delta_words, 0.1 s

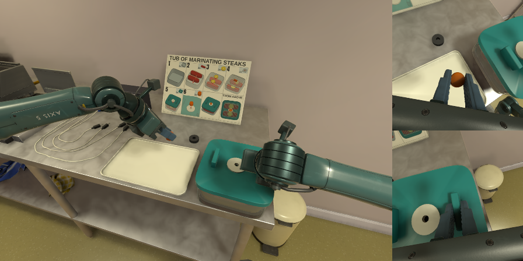R 175 381 329, 18 76 62, 95 2 -30, 13. L -82 342 424, 51 79 33, 56 -1 -83, 22. Base. Head 14 38. Camera 1328, 0 61 79, 100 0 0

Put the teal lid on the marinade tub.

R left 2 up 1 near 8 tipaway 0 close 4 L right 0 close 6 B500500500 E500500
